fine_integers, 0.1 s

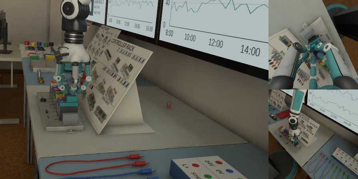R 270 -169 896, 0 -1 -100, -4 100 -1, 26, tips 0 -21 146, 20 -6 147, 13 17 147, -13 17 147, -20 -6 147. Base. Camera 124 -1185 1160, 32 92 -24, 95 -31 9
27037,-16913,89597,-573,31382,-206,2594,0,-2053,14625,1978,-649,14699,1255,1709,14658,-1250,1710,14672,-2021,-628,14669,0,0,0

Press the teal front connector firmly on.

26954,-16779,89333,-498,31435,-91,1203,0,-1253,14225,678,-249,13999,455,609,13958,-450,610,13972,-721,-228,13969,-3,-2,2
